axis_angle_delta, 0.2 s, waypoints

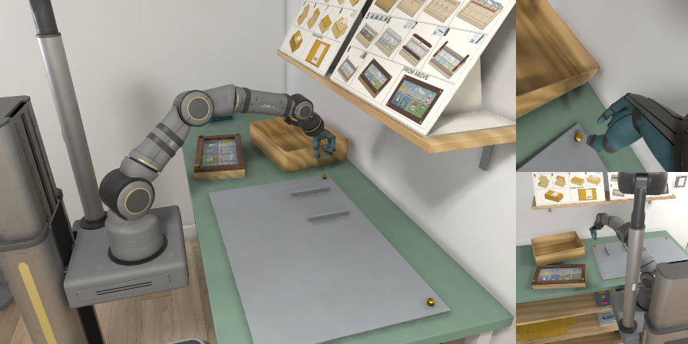R 645 196 85, 0 0 -100, 96 27 0, 13, tips 13 21 105, 13 58 105, 6 36 63. Base. Camera 183 -889 631, 20 87 -45, 97 -24 -3

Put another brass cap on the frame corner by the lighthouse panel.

position: 0.5 -0.6 -3.9; rotation: 0.09 -0.42 -0.90 0.6; gripper: 1.4; thumb: 0.0 -0.1 0.0; index: 0.0 -0.1 0.0; middle: 0.0 0.0 0.0
base: 0.0 0.0 0.0
